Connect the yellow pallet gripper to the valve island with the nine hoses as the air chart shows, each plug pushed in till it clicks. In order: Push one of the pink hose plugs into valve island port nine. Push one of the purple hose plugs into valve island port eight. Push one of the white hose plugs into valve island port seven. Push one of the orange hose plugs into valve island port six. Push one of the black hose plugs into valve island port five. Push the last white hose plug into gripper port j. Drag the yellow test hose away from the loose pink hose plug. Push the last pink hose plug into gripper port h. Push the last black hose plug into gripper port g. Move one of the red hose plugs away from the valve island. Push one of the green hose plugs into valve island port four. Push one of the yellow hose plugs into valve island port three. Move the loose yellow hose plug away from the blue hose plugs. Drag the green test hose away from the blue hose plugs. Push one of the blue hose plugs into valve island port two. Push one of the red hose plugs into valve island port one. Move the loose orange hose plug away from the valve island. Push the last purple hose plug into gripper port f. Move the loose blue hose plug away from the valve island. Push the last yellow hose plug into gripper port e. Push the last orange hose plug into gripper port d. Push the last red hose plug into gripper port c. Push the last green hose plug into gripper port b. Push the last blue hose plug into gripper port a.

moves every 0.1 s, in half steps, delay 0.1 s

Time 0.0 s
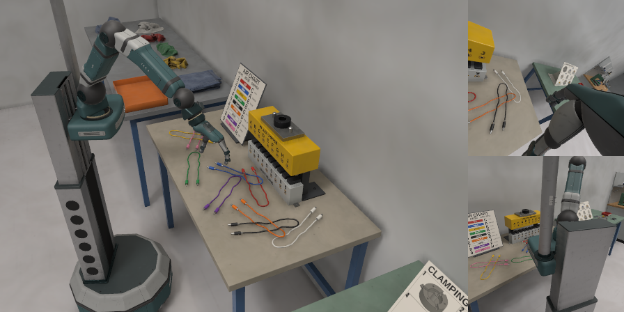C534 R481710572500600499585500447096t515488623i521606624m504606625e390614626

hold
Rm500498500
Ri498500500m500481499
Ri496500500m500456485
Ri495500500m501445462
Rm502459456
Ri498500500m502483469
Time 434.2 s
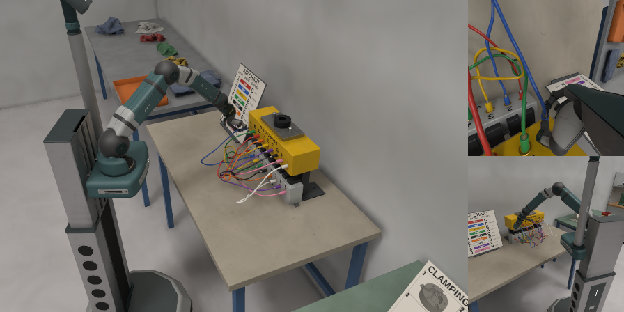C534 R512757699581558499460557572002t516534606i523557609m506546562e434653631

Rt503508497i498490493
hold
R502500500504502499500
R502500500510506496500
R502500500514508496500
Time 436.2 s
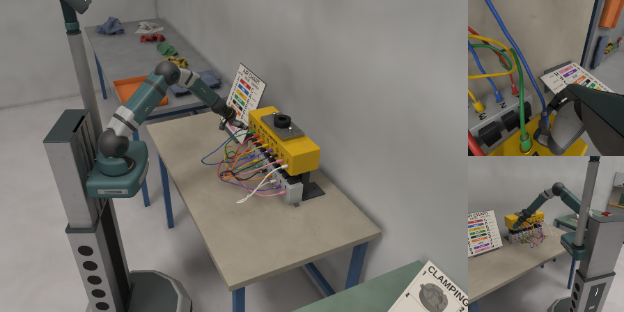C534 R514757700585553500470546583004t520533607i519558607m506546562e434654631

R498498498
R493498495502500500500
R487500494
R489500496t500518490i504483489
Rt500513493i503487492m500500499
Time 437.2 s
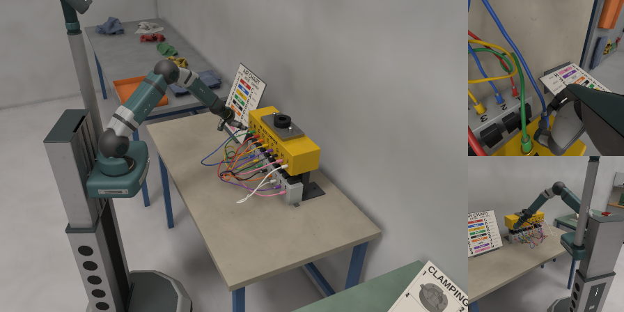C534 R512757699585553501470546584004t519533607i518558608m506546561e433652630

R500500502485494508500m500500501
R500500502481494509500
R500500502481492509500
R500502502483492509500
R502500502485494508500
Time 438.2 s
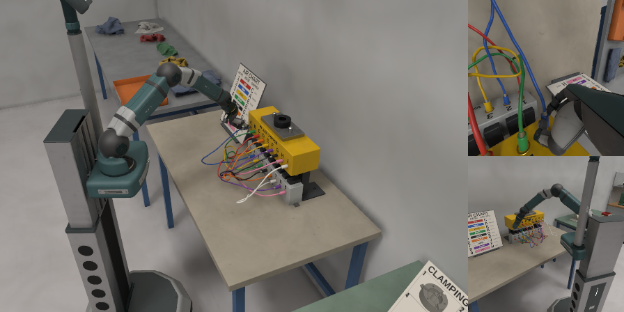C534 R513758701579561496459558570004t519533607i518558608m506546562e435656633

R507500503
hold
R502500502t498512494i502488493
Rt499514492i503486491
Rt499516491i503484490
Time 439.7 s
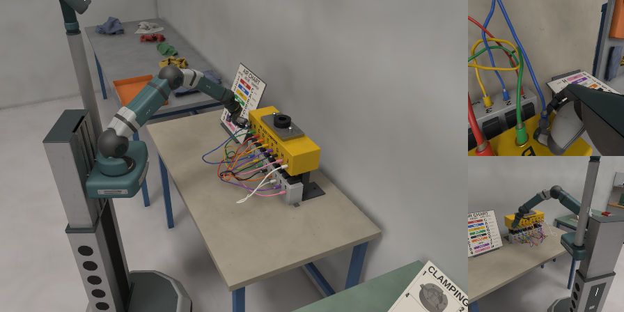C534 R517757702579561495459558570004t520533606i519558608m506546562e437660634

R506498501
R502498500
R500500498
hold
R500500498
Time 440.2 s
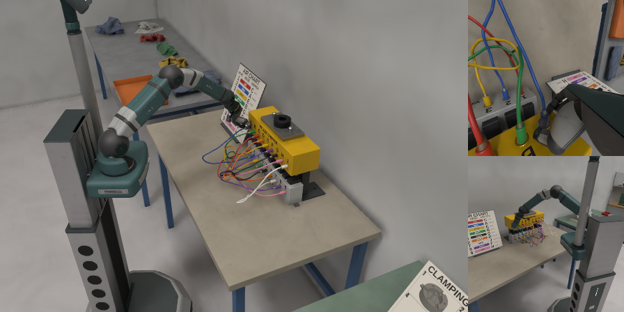C534 R517757702579561496459558570003t521533607i518558608m506546562e437659633

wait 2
Rt500511494i502489494
Rt500500499i500499500
Rt500498500i500502500
Rt500495500i499504500
Rt499490500i499512499m500499503
Rt496481503i497523500m500498507
Rt496486502i498517501m500498507
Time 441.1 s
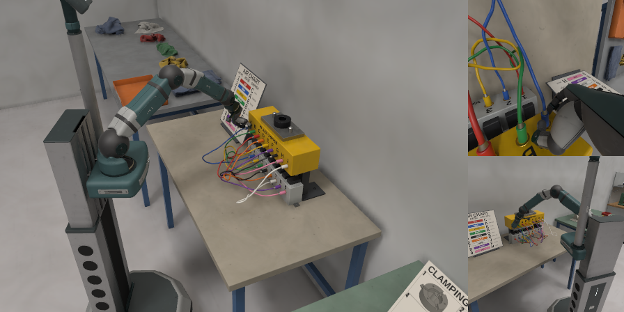C534 R517757702579561496459558570015t520525607i517567608m506545564e437659633

Ri499508501m500499507
Rm500500505
Rt499500500m500500504
R490492500
R474480500500496500500
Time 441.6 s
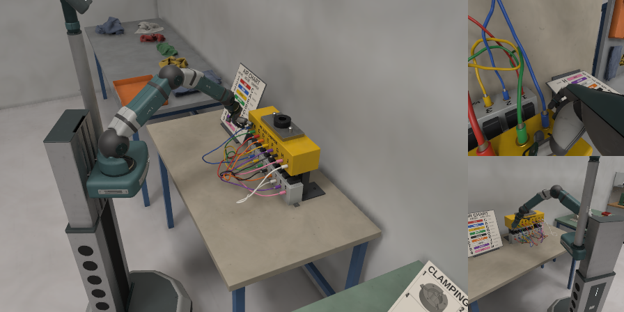C534 R517757702579561496459558570032t516514609i516579609m506543574e436658633

R457464495
R443454485500494500500
R434446468
R430440452500496500500
R428436438
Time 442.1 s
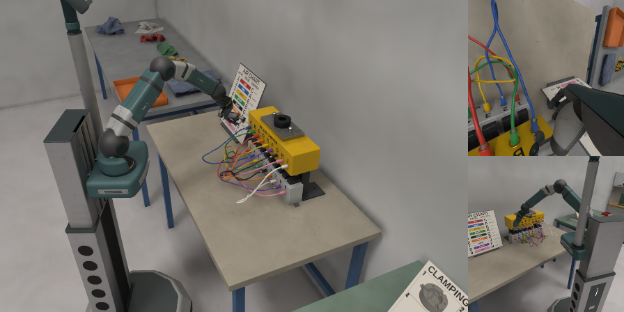C534 R503746697580561499456558569032t516514609i516579609m506543574e426642626

R430434426
R431434420
R433434419
R440440428
R455454442
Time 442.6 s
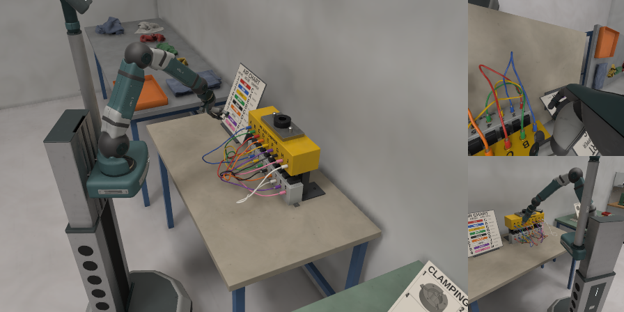C534 R484729678580560500456558569032t516514609i516579609m506543574e408625606

R472470462
R489488481
hold
hold
hold
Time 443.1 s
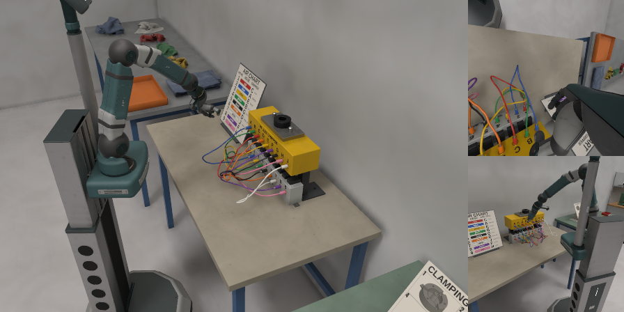C534 R479724672580561500456558568032t516514609i516579609m506543574e403622601

hold
hold
hold
hold
hold
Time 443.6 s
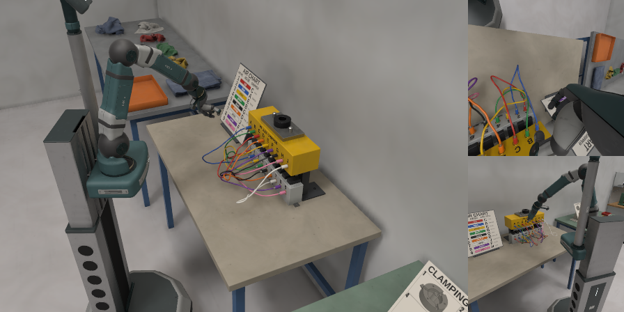C534 R479724672579561500456558568032t516514609i516579609m506543574e403622601

hold
hold
hold
hold
hold
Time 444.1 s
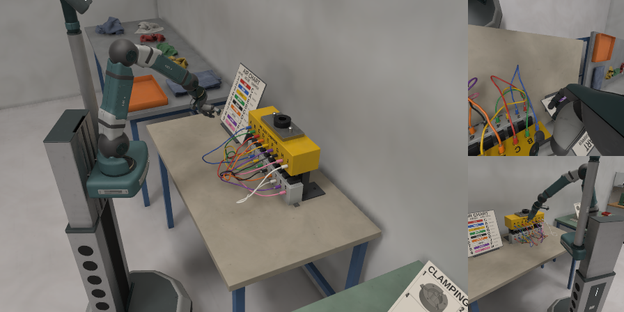C534 R479724672579561500456558568032t516514609i516579609m506543574e403622601

done
